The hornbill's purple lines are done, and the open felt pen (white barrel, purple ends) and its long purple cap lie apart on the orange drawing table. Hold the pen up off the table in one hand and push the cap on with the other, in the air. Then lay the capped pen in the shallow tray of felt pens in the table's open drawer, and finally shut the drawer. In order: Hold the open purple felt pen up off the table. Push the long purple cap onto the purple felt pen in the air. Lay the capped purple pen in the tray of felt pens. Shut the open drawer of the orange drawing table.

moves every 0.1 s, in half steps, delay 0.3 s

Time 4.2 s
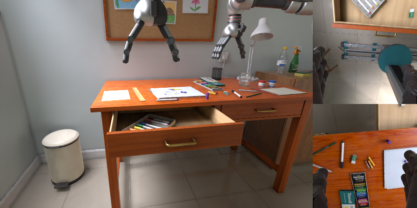C519 R593513473500600500401500483126t500425645i523574647m500574647r477574647e665465428 L497509381500600500599500517126t500576645i523426647m500426647r477426647e455466311

hold
B500505500
B500518500
B500533500
B500545500
B500550501
B500547501
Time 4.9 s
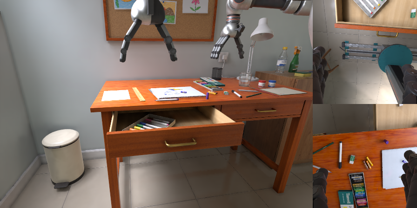C519 R589513473499600500401499483126t500425645i523574647m500574647r477574647e662465428 L493509381499600500599501517126t500576645i523426647m500426647r477426647e452466310

B500537500
B500521500
hold
hold
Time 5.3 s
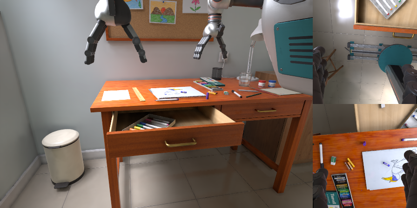C519 R566513469500600500401500483126t500425645i523574647m500574647r477574647e642465425 L470510376501600500599499517126t500576645i523426647m500426647r477426647e432466306

hold
hold
hold
hold
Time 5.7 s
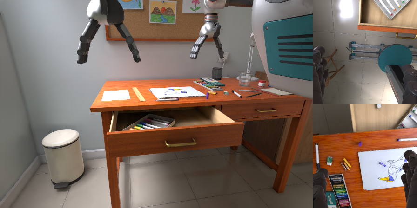C519 R564513468500600500401500483126t500425645i523574647m500574647r477574647e636465424 L468509376500600500599500517126t500576645i523426647m500426647r477426647e426466305

hold
hold
Li500499500r500499500
Li500492496r500492496
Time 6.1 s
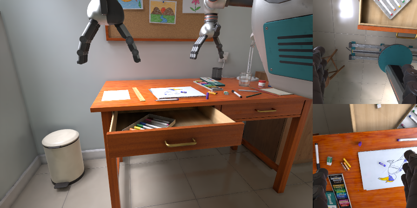C519 R564513468500600500401500483126t500425645i523574647m500574647r477574647e637465424 L468510376500600500599500517126t500576645i523426647m500426647r477426647e427466306

Li500484492r500484492
Li500481489r500481489
Li500483489r500483489
Li500487491r500487491
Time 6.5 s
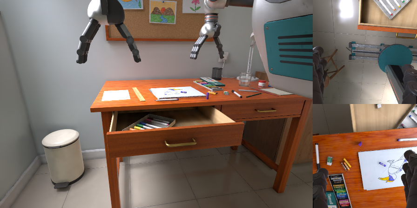C519 R564513468500600500401500483126t500425645i523574647m500574647r477574647e637465424 L468510376500600500599500517126t500576645i523419643m500426647r477419643e427466306

Li500491493r500491493
Li500495496r500495496
hold
Ri500502499r500502499 Li500498498r500498498
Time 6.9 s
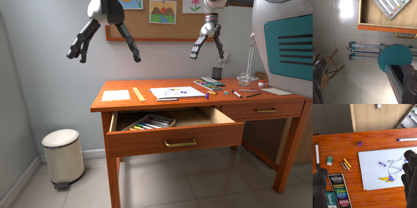C519 R564513468500600500401500483126t500425645i523574647m500574647r477574647e637465424 L468509376500600500599500517126t500576645i523400632m500426647r477400632e427466306

Ri500509496r500509496
Ri500514493r500514493
Ri500519489r500519489
Ri500515491r500515491 Li500497497r500497497
Ri500513491r500513491
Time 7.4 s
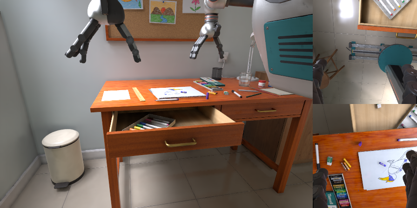C519 R564513468500600500401500483126t500425645i523579645m500574647r477579645e637465424 L468510376500600500599500517126t500576645i523399631m500426647r477399631e427466306

Ri500509493r500509493
Ri500507494r500507494
hold
R500502500500498500500t500505500i500502498m500495500r500502498 L508504510500506500500t500495500i500498498m500505500r500498498
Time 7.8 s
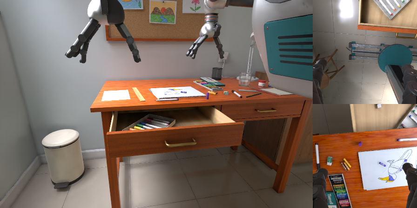C519 R564513468500600500401500483126t500424645i523599632m500574647r477599632e637465424 L468510376500600500599500517126t500576645i523399631m500426647r477399631e427466306

R502508499500492500500t500511500m500490500 L522510533501518502500t500490500m500511500
R506514498500486500500t500511500m500489500 L537514557501530504500t500489500m500512500e504458566
R508516499500484500500t500510499m500489499 L546518573503540503500t500490499m500511499e512450585
R508518499500482500500t500508499m500489499 L553522579503544503500t500492500m500511500
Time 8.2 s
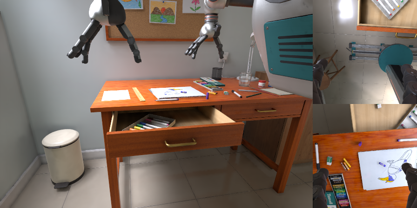C519 R564513468500600500402500481125t500427645i523602629m500570647r477602629e637465424 L469510378500600500599500513125t500573645i523400631m500429647r477400631e427465307

R508518497500480500500t500507500m500489500 L553520581505544502500t500493500m500511500
R507518495500478500500t500506500m500488500 L554520583505546502500t500494500m500512500
R506520498500478500500t500506500m500487497 L552520584506546504500t500494499m500512497
R508522497500476500500t500508500m500488493 L552522584506546504500t500493499m500512492
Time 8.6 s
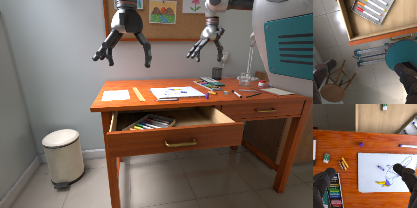C519 R565517468500600500405500469098t500440645i523602629m500555646r477602629e639467424 L480514394497600502598503483098t500561645i523400632m500445647r477400632e429454325

R508522497500476500500t500509499m500487486 L554522583505546502500t500492499m500513486e545484586
R508520497500476500500t500509499m500488487 L554522583505546502500t500491500m500512487e548488583
R508520497498476501500t500509496m500490491 L552520582506546504500t500490497m500511492
R508522497498478501500t500510493m500490497 L552520582506546504500t500490493m500510497
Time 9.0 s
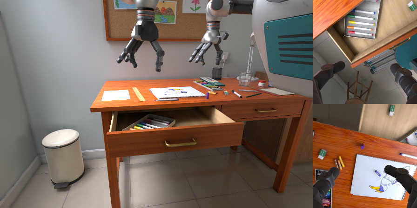C519 R567521467500600500412500452075t500446645i523602629m500539642r477602629e641469424 L492519412496600505586506450075t500554645i523400632m500461641r477400632e437448346

R507526495501480502500t500510490m500494499 L552522584503544503500t500490490m500510499
R506530498501484502500t500511487m500495500 L552522584503544503500t500489487m500505500
R504530501500488500500t500511490 L552520584506546504500t500489490m500505500
R504528499500492500500t500509494 L552520584506546504500t500491494
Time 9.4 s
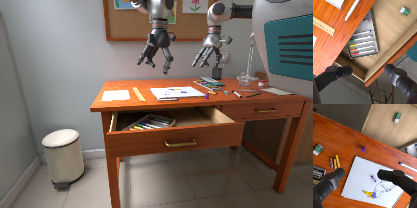C519 R568526466500600500422500437050t500459640i523602629m500526631r477602629e643472425 L503524430495599509564510424049t500542641i523400632m500475631r477400632e449447364

R501526497500494500500t500507498 L552520582505544502500t500493498e562518557
R500524500t500505500 L546528571505540502500t500494500
R500520500t500504501 L533542552505530502500t500492501
R500518500 L518548534505518502500t500495500
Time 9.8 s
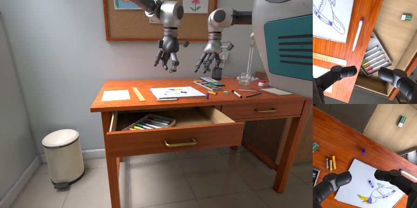C519 R569533466500600500428500430033t500472628i523602629m500522631r477602629e645477425 L517530451497599513530513406030t500528629i523400632m500481631r477400632e465452383

R499516498 L506546517503508501500t500496500
R499512498t500501500 L499536504t500499499i500498498m500505498r500498498
L500516500502502499500i500497497m500501500r500497497
L500502500t500499499i500497498m500503499r500497498
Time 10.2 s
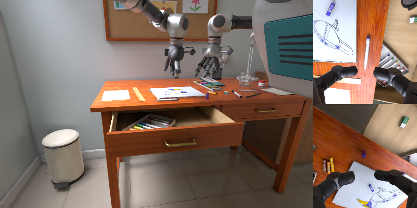C519 R569537466500600500428500430029t500475629i523602629m500522631r477602629e645479425 L522538459497599515515515402023t500522629i523400632m500481631r477400632e472458388

Lt500499500i500496496m500498501r500496496
Li500497497r500497497
R499510503e498494501 L496510501
R499530504e496508499 L488528502m500499500
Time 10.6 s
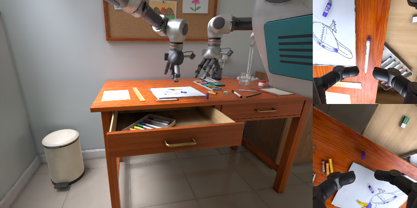C519 R569538466500600500428500430029t500476629i523602629m500522631r477602629e645480425 L522542459498599515514516402020t500521629i523399630m500484630r477399630e472460389

R498546505 L478546503
R498558505 L474558505
R498562505 L474560505
R499556504 L480554505
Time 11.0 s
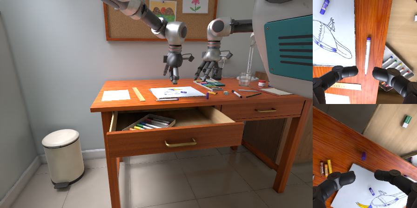C519 R569542466500600500428500430029t500476629i523602629m500522631r477602629e644480424 L520546459498599515514516402021t500521629i523397629m500482631r477397629e472462389

R501548502 L488548502
R499538498 L496540499
R500526500 L499528498
hold
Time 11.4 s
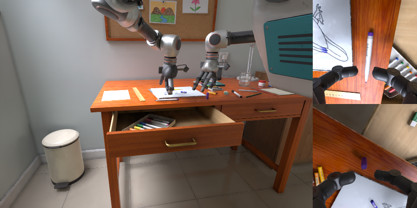C519 R569555468500600499428500430029t500476629i523602629m500522631r477602629e642487424 L515558460498599515514515402021t500521629i523397629m500482631r477397629e471469389

L500502500
hold
R500500500
L500502500500498500500
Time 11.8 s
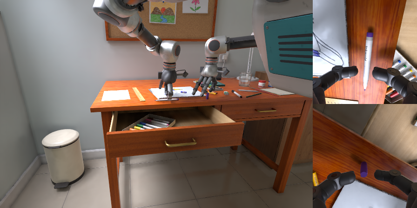C519 R569560467500600500428500430029t500476629i523602629m500522631r477602629e642491423 L515563460498599515514516402021t500521629i523397629m500482631r477397629e471473389

R500504500 L500504500
R499506498 L502506499
R499510498 L502508499
R500510500 L500510500
R501510502 L500510500
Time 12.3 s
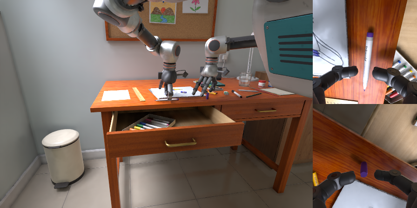C519 R569560468500600500428500430029t500476629i523602629m500522631r477602629e642491423 L515564460498599515515516402021t500521629i523397629m500482631r477397629e471473389

R500508500 L500508500
R500508500 L500508500
R500506500 L500506500
R500506500 L500506500
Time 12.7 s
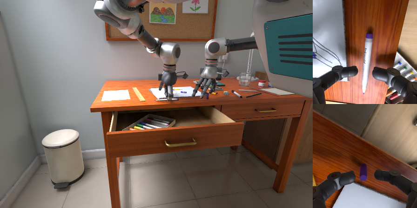C519 R569562467500600500428499430029t500476629i523602629m500522631r477602629e641492423 L515566460498599515515516402021t500521629i523397629m500482631r477397629e472475389

R500508500 L500508500
R500508500 L500508500
R500506500 L500506500
R500506500 L500508500
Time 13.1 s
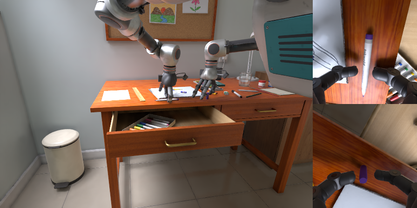C519 R569563467500600500428500430029t500476629i523602629m500522631r477602629e641493422 L515567460498599515515516402021t500521629i523397629m500482631r477397629e472475390

R500508500 L500510500
R501498502 L500500500
Lt500500502
hold
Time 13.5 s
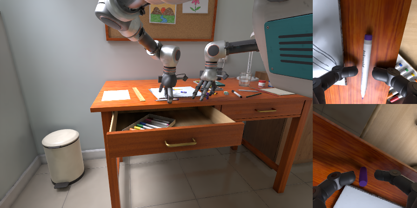C519 R569565467500600500428500430029t500476629i523602629m500522631r477602629e641494422 L515568460498599515515516402020t500520627i523397629m500482631r477397629e472476390

Lt500500502
hold
Lt500501501
Rt500504500m500495500 Lt500496500m500504500
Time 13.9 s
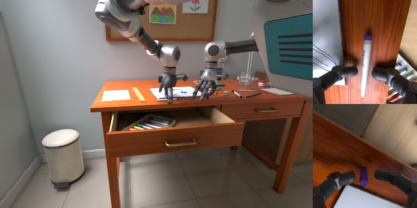C519 R569565467500600500428500430029t500476629i523602629m500522631r477602629e641493422 L515568460498599515515515402020t500520628i523397629m500482631r477397629e472476390

R497500503 Lm500505500
R495500504t500504500m500495500 Lt500496500m500505500
Rt500504500m500495500 Lt500497500m500505500
R498500501502500499500m500495500 Lt500497500m500505500
R498500501502502499500t500503500m500495500 L500502500t500497500m500505500
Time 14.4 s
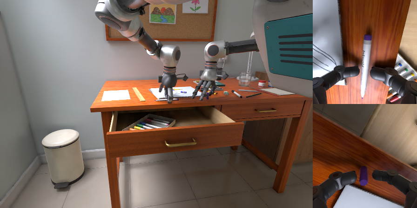C519 R569565468500600500428500430022t500479629i523602629m500518631r477602629e640493422 L515568460498599515515516402014t500517629i523397629m500485631r477397629e472476390

Rt500504500m500495500 Lt500497500m500505500
R500500500t500504500m500495500 Lt500500499m500502499
Rt500500499m500499499 Lt500499498i500503503m500505496r500503503
Rt500503497i500499501m500494496r500499501 Lt500497498i500505504m500506496r500505504
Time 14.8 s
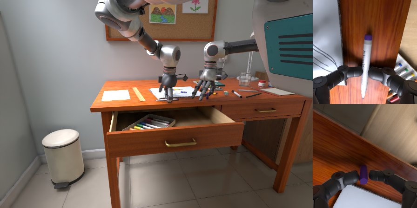C519 R568565468500600501428500431013t500482630i523602629m500513631r477602629e640493422 L515568460498599515515516402006t500514629i523397629m500490631r477397629e472476390

Rt500508494i500497503m500487491r500497503 Li500506505r500506505
Rt500512493i500494505m500481488r500494505 Lm500505498
Ri500494505m500483489r500494505 Li500503502r500503502
R500494500t500512494i500494505m500482489r500494505 L500494500
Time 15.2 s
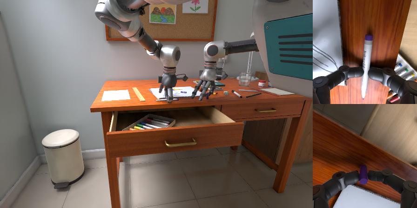C519 R568565468500600501428500431009t500484628i523602630m500510630r477602630e640493422 L515568460498599515515516402005t500514628i523402633m500491630r477402633e472476390

R500482500i500494505r500494505 L500474500
R500468500i500493505r500493505 L499450498500494500500
R501456497498500501500i500493504r500493504 L502428493499482498500i500501501m500506497r500501501
R504444494496502506500i500493504m500481488r500493504 L504418486497466497500
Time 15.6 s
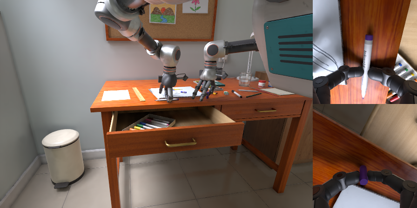C519 R568564468500600500428500431008t500484628i523595635m500510630r477595635e640493422 L515567460498599515515516402004t500513628i523405635m500491630r477405635e472476390

R507434491494504513500i500493504r500493504 L505424477496448495500t500495498i500503502m500508496r500503502
R511432483488504521500i500493504r500493504 L507432470495434493500
R519432474483506531500i500493504r500493504e577486501 L506436468494430494500t500494497i500504502m500510494r500504502e494454489
R522436467480508539500e594496495 L504436469494428494500e497452491
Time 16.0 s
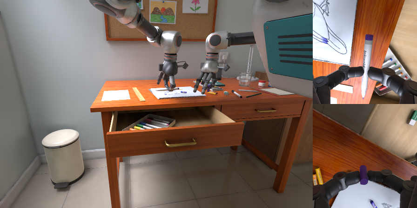C519 R569553467497600499427497432008t500485628i523587640m500510630r477587640e643489423 L515551457497599514534514407004t500513628i523406636m500491630r477406636e470467388

R526438464477508544500 L506436468494428494500t500493496i500503502m500512493r500503502
R527438461476508546500 L506438468494430494500
R524438460474508547500 L504438469494430494500t500492496i500502502m500513492r500502502
R520442461474508547500 L504438469494428494500i500503502m500514491r500503502
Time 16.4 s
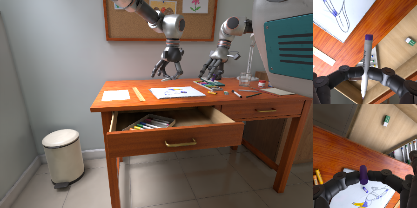C519 R572538461472595488428471437008t500485629i523580645m500510630r477580645e659486423 L517537450496600508578509438004t500513628i523410638m500491631r477410638e467457385

R514448461474510547500 L507440470496428495500t500491495i500503502m500515491r500503502
R506454462474510547500 L511442471499430498500i500504502m500516490r500504502e499458484
R498458465475508549500 L517444471501430502500e507450485
R492462465475508549500e539544467 L526448470504430505500t500490494i500503502m500517489r500503502
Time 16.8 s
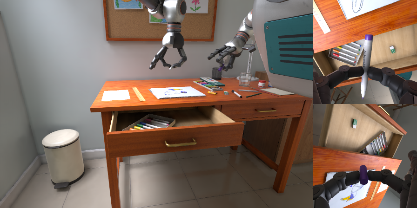C519 R576524452440576475440437450008t500485629i523579645m500510630r477579645e679491418 L518523443497600503599503487004t500513629i523412640m500491631r477412640e465449381

R486468465475508549500e531548466 L533454472508430512500
R480470467475510549500 L535458473510430516500t500489493i500503502m500518487r500503502
R480472467474510547500 L536460475510432516500
R479472465475508549500 L538458474512432515500t500488493i500503501m500520486r500503501
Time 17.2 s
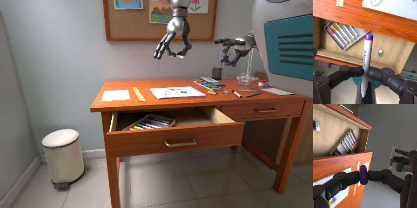C519 R575514443416545469465412467008t500485629i523579645m500510630r477579645e690500411 L522511436494600504592504540004t500513629i523416642m500491631r477416642e466439378

R477472465475508549500 L538458474512430515500
R478472467476510546500 L536458475510430516500i500503501r500503501
R478474467477510544500e484574459 L536460475510432516500e570454501
R479478471480508541500e474574456 L534462476510436516500
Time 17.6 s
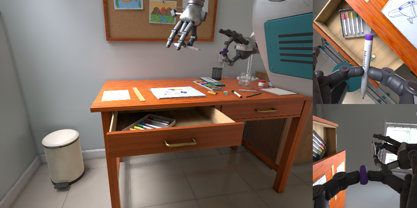C519 R570506436405507470497401486008t500485629i523579645m500510630r477579645e693513403 L530502430479598505558508581003t500513629i523419644m500491631r477419644e476427378

R483480474483506536500e462580452 L531464479509442514500
R486482477485506531500e458576451 L526470483508450512500
R487486481488506525500e462562456 L521478486506460511500
R489490487489504518500e467546465 L514484491505472507500
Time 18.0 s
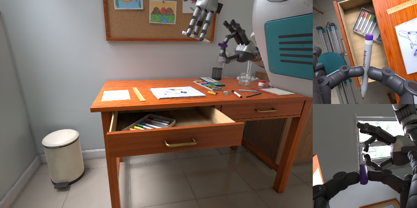C519 R566500429406473478528404501008t500485629i523579645m500510630r477579645e689529394 L537493425466594499510505599003t500513629i523421644m500492631r477421644e491416378

Re480524479 L507492495
L502498499500496500500
hold
hold
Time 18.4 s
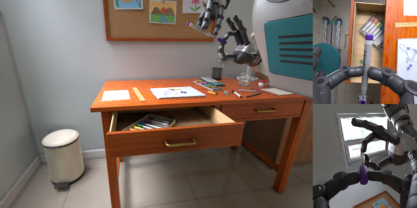C519 R563496426411456484543410508008t500485629i523579645m500510630r477579645e681542385 L541488422461592494484500599003t500513629i523421644m500492631r477421644e499412377

R500500500500502500500
R499498498498504501500 L500502500
R499498496496506501500 L502502499
R496498495496508499500 L504504501
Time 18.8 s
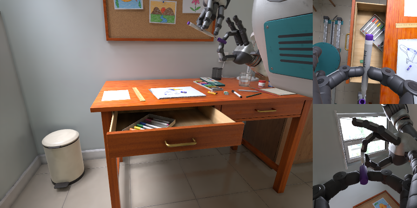C519 R563496426411456485543410508008t500485629i523579645m500510630r477579645e680543384 L542488422462592493483500598003t500513629i523421644m500492631r477421644e500412378

R494496496497508499500 L507504502
R492496496497506499500 L507502502
R491496499498504501500 L507502502
R491496499500502500500 L507504502
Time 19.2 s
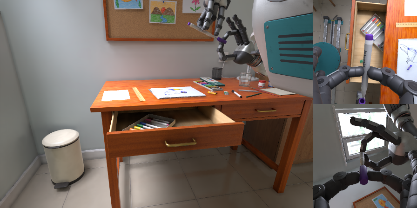C519 R563496425411456490544410508008t500485629i523579645m500510630r477579645e682543383 L542489422462592493483500598003t500513629i523421644m500492631r477421644e500412378

R491496499 L509504501
R493496498 L509504501
R493496498 L509504501
R493498498 L507504502
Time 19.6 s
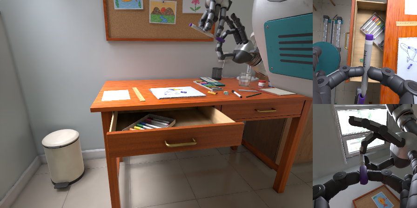C519 R561495425411456493544410507008t500485629i523579645m500510630r477579645e682543383 L544489422462592493483500598003t500513629i523421644m500492631r477421644e502413379

R493498498 L505504502
R493498498 L504502501
L506502500
R500500500 L500500500
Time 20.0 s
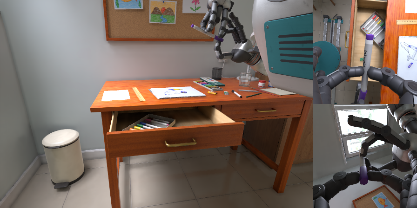C519 R559494425410456493543410507008t500485628i523579645m500510630r477579645e681542384 L546490423462592493483500599003t500513629i523421644m500491631r477421644e503413380

R502498499
hold
hold
hold
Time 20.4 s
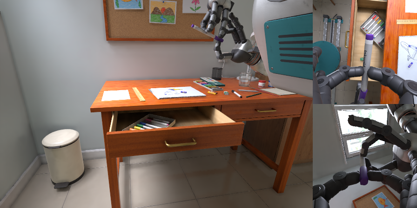C519 R559495425410456493543410507008t500485628i523579645m500510630r477579645e681543384 L546490423462592493483500599003t500513629i523421644m500491631r477421644e503413380

hold
L504500499t500491495m500515490
L506500498501500497500t500497499m500505498
L504502499502500493500t500501500m500499500
L500504500502498487500t500502500
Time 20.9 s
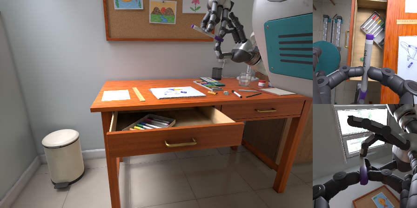C519 R559494425410456493543410507008t500485628i523579645m500510630r477579645e681543384 L546490423462592493483500599003t500513629i523421644m500491631r477421644e503413380

L498506501505500473500m500498500
Rt500511494i500499500m500481486r500499500 L497506499507500459500t500503500m500497500
L497504499508500451500t500505500i500494497m500493500r500494497
L498504501510500444500t500505500i500486492r500486492
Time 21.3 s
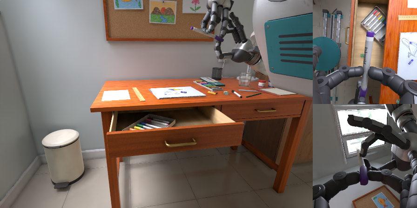C519 R559494425410456493544410507008t500485628i523579645m500510630r477579645e681543384 L547491423469595495482500598005t500514629i523421644m500491631r477421644e500414379

L500506500512500437500i500483490r500483490
L502506499512500430500t500501500i500485490r500485490
L504506501512500426500i500490493r500490493e376598454
L504506501513502421500i500493495m500500499r500493495
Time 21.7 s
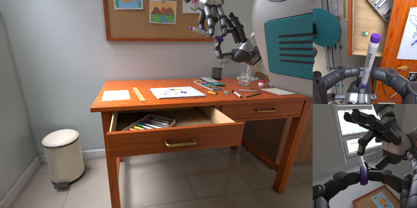C519 R559494425410456493543410507008t500485628i523578645m500510630r477578645e681542384 L547492423508600502482499598016t500519629i523412640m500485631r477412640e479420375

L506506500514502423500
L507506502512500426500i500498498r500498498
L507504502512500432500
L505504502511500439500i500498498r500498498
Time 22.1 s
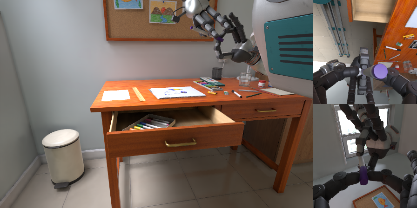C519 R559494425410456493543410507008t500485628i523578645m500510630r477578645e681543384 L550493423560580510483500599017t500519629i523398630m500484631r477398630e452441366

L504504501508500451500i500497497r500497497
L504504501508500461500
L504504501505500477500
hold
